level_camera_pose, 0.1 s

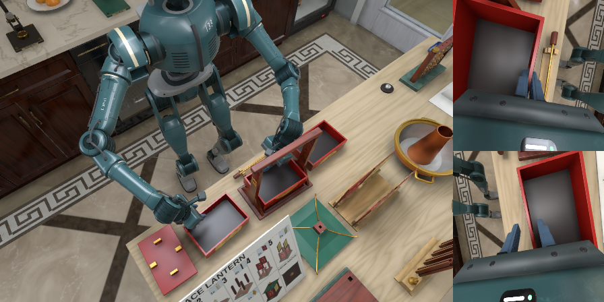R -106 986 346, 33 90 29, 65 1 -76, 36. L 141 1000 529, -35 91 -22, -54 -1 84, 6. Base. Camera 1064, -1 86 52, 100 1 0
R473746336533590529565501424036 L535750382465591478446499584006 B500500500

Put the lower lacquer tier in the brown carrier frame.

L537751380466591477446500584000
